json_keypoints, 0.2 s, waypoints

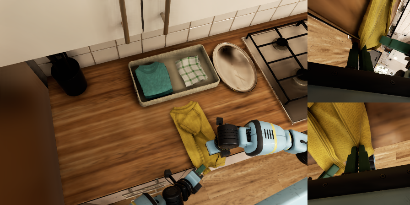R 524 -48 953, -1 -7 -100, -2 -100 7, 4. L 476 34 921, 39 -78 -49, 22 -44 87, 5. Base. Camera 374 281 1944, 40 -13 -91, -29 -96 1
{"right": {"points": [524.7, -39.8, 1072.6, 524.3, -36.4, 952.1, 523.9, -60.2, 953.8]}, "left": {"points": [429.7, 127.9, 980.1, 478.8, 28.8, 932.0, 473.4, 39.7, 910.4]}, "base": [0.0, 0.0, 0.000]}

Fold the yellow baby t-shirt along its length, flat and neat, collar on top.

{"right": {"points": [524.9, -39.9, 1072.6, 524.4, -35.6, 952.0, 524.0, -61.5, 953.9]}, "left": {"points": [429.9, 131.9, 981.2, 478.8, 33.4, 931.9, 473.9, 43.3, 912.5]}}
